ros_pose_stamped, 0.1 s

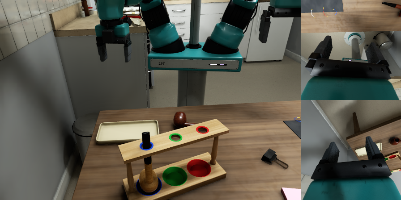R 580 -257 960, 0 0 -100, 3 100 0, 74. L 640 218 1039, 0 0 -100, 0 -100 0, 94. Camera 1247 -14 1181, -86 -17 -49, -17 98 -4
right_pose: {position: {x: 0.5804, y: -0.2571, z: 0.9597}, orientation: {x: 0.015, y: 1.000, z: 0.000, w: 0.000}}
right_gripper: {position: 0.0735}
left_pose: {position: {x: 0.6405, y: 0.2182, z: 1.0394}, orientation: {x: 1.000, y: 0.000, z: 0.000, w: 0.000}}
left_gripper: {position: 0.0940}

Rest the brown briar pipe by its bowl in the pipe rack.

right_pose: {position: {x: 0.5995, y: -0.2225, z: 0.9526}, orientation: {x: 0.067, y: 0.998, z: -0.004, w: 0.005}}
right_gripper: {position: 0.0580}
left_pose: {position: {x: 0.6408, y: 0.2414, z: 1.0394}, orientation: {x: 1.000, y: 0.000, z: 0.000, w: 0.000}}
